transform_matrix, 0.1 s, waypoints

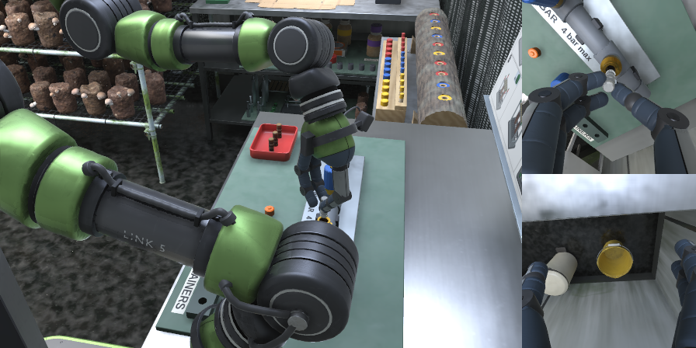R 625 -271 88, 0 0 -100, 100 0 0, 126, tips 0 -75 146, 12 74 147, -12 74 147. L 675 48 141, -4 4 -100, 69 -72 -6, 3, tips 0 11 145, 12 -11 147, -12 -7 145. Base. Camera 728 -549 617, -20 79 -58, 98 21 -4
right matrix: 0.000 1.000 -0.003 0.625 1.000 0.000 0.001 -0.271 0.001 -0.003 -1.000 0.088; gripper: 0.126; thumb: 0.000 -0.075 0.146; index: 0.012 0.074 0.147; middle: -0.012 0.074 0.147
left matrix: 0.721 0.691 -0.040 0.675 0.693 -0.720 0.042 0.048 0.000 -0.058 -0.998 0.141; gripper: 0.003; thumb: 0.000 0.011 0.145; index: 0.012 -0.011 0.147; middle: -0.012 -0.007 0.145
base: 0.000 0.000 0.000

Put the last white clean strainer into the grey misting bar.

right matrix: 0.000 1.000 -0.001 0.624 1.000 0.000 0.000 -0.271 0.000 -0.001 -1.000 0.088
left matrix: 0.721 0.691 -0.040 0.675 0.693 -0.720 0.042 0.047 0.000 -0.058 -0.998 0.135; gripper: 0.000; thumb: 0.000 0.007 0.143; index: 0.012 -0.005 0.145
